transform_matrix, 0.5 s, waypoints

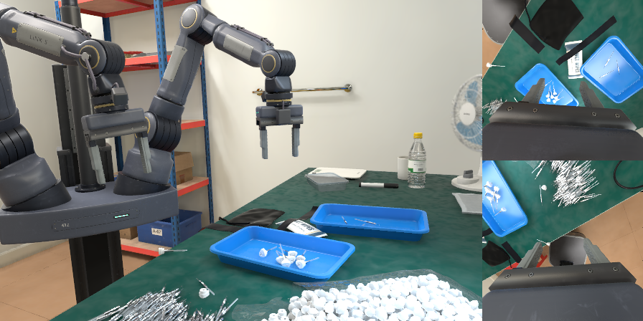R 439 47 978, 7 9 -99, 18 -98 -7, 83. L 371 444 967, 0 0 -100, 23 97 0, 70. Camera 1225 -54 1123, -90 41 -17, 42 91 -4
right matrix: 0.981 0.181 0.068 0.439 0.175 -0.981 0.088 0.047 0.082 -0.075 -0.994 0.978; gripper: 0.083
left matrix: -0.973 0.230 -0.004 0.371 0.230 0.973 -0.002 0.444 0.003 -0.003 -1.000 0.967; gripper: 0.070

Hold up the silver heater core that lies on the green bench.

right matrix: 0.767 0.622 0.161 0.428 0.537 -0.758 0.371 0.034 0.353 -0.198 -0.915 0.947; gripper: 0.036
left matrix: -0.662 0.750 0.004 0.360 0.750 0.662 -0.003 0.324 -0.005 0.001 -1.000 0.924; gripper: 0.034
